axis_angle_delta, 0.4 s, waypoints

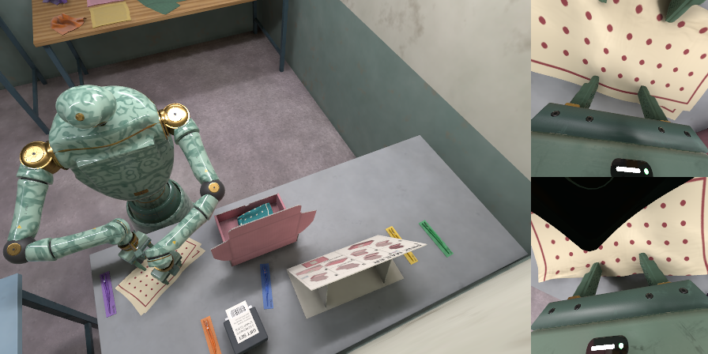R 447 -37 816, 29 23 -93, 62 -79 0, 67. L 534 34 814, -2 -2 -100, -61 79 0, 70. Base. Camera 998 218 2039, -50 22 -84, 39 92 1

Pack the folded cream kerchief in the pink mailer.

right position: 0.0 -0.1 -0.2; rotation: 0.08 1.00 0.01 0.6; gripper: 5.4
left position: 0.0 0.1 -0.2; gripper: 5.6
base: 0.0 0.0 0.0
